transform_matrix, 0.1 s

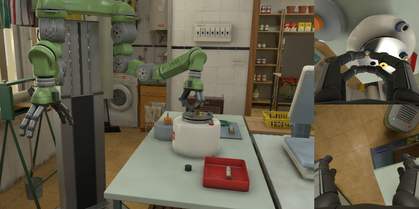R 511 -379 207, 0 -1 -100, -38 92 -1, 126, tips 19 -86 139, 18 86 140, -18 86 139, -18 -86 139. L 541 279 192, 6 -18 -98, 96 29 0, 7, tips 18 13 130, 18 -11 131, -18 -6 130, -18 6 130. Base. Camera 1479 -674 503, -76 61 -21, 62 78 1
right matrix: -0.924 -0.381 0.000 0.511 -0.381 0.924 -0.007 -0.379 0.003 -0.007 -1.000 0.207; gripper: 0.126; thumb: 0.019 -0.086 0.139; index: 0.018 0.086 0.140; middle: -0.018 0.086 0.139; ring: -0.018 -0.086 0.139
left matrix: -0.284 0.957 0.057 0.541 0.941 0.290 -0.177 0.279 -0.186 0.004 -0.982 0.192; gripper: 0.007; thumb: 0.018 0.013 0.130; index: 0.018 -0.011 0.131; middle: -0.018 -0.006 0.130; ring: -0.018 0.006 0.130
base: 0.000 0.000 0.000

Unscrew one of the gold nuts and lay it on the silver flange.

right matrix: -0.924 -0.382 0.000 0.511 -0.382 0.924 -0.007 -0.379 0.003 -0.007 -1.000 0.207; index: 0.018 0.086 0.139
left matrix: -0.686 0.715 0.132 0.548 0.703 0.699 -0.130 0.284 -0.185 0.003 -0.983 0.190; gripper: 0.000; thumb: 0.018 0.009 0.128; index: 0.018 -0.003 0.126; middle: -0.018 -0.002 0.127; ring: -0.018 0.002 0.127
